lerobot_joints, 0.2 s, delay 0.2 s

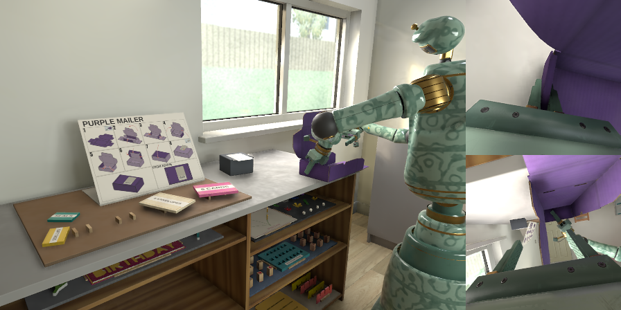R joints 35 30 -10 77 132 -102 -48, 536 -203 122, 13 93 -33, -99 12 -4, 88. L joints 76 33 -97 104 61 -80 -80, 529 112 29, 48 -6 -88, -11 -99 0, 9. Torso joints 303. Base. Camera -157 1382 440, 66 -72 -23, -74 -68 1
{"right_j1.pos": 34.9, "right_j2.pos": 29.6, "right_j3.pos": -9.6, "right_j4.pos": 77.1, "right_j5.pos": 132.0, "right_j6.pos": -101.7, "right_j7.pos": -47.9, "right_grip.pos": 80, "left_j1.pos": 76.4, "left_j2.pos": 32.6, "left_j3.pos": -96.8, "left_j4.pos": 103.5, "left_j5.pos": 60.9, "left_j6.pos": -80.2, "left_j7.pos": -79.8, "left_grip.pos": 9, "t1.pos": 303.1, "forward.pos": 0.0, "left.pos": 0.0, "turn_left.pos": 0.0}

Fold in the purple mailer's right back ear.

{"right_j1.pos": 34.5, "right_j2.pos": 33.5, "right_j3.pos": -15.0, "right_j4.pos": 85.9, "right_j5.pos": 117.2, "right_j6.pos": -98.7, "right_j7.pos": -40.1, "right_grip.pos": 80, "left_j1.pos": 76.0, "left_j2.pos": 32.4, "left_j3.pos": -97.0, "left_j4.pos": 102.8, "left_j5.pos": 60.4, "left_j6.pos": -79.6, "left_j7.pos": -80.1, "left_grip.pos": 0, "t1.pos": 302.7, "forward.pos": 0.1, "left.pos": 0.0, "turn_left.pos": 0.0}
